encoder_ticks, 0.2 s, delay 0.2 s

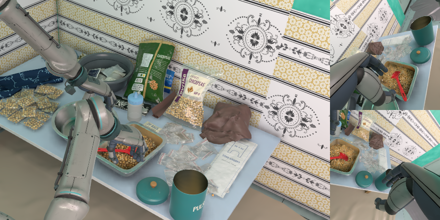R joints 67 45 117 112 -100 -98 80, 561 -89 254, 0 0 -100, 99 16 0, 40, tips 15 20 122, 21 75 123, 4 75 122, -12 75 119, -28 78 107. L joints 152 -4 5 114 43 -1 -42, 561 140 237, 0 0 -100, -100 10 0, 48, tips 15 -16 122, 21 -79 123, 4 -79 123, -13 -79 119, -27 -81 107. Torso joints 384. Camera 224 -919 1095, 38 70 -60, 91 -41 9
2811,2562,3379,3323,909,932,2964,40,15,20,122,21,75,123,4,75,122,-12,75,119,-28,78,107,3780,2001,2107,3350,2541,2040,1574,48,15,-16,122,21,-79,123,4,-79,123,-13,-79,119,-27,-81,107,384

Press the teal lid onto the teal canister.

2794,2408,3341,3088,777,1055,2869,40,15,19,123,21,75,123,4,75,123,-12,75,119,-28,77,107,3917,2080,2033,3498,2508,2053,1546,49,15,-16,122,21,-79,123,4,-80,123,-12,-79,119,-27,-81,107,384
